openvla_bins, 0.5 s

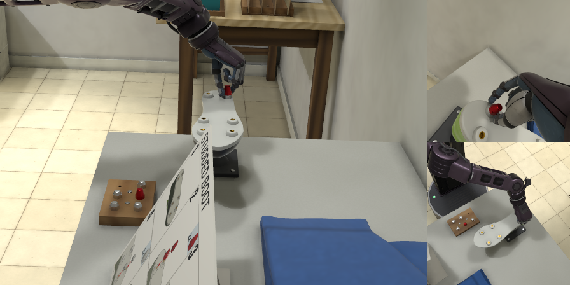R 29 -110 1483, -4 90 43, 100 3 2, 2, tips 2 28 104, 24 49 105, 6 37 59, -8 35 53, -18 34 47. Base. Camera 1499, 4 -90 -43

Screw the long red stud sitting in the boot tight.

128 128 128 128 128 128 0 137 134 127 124 121 125 128 128 128 128 128 128 128 128 128 128 128 128
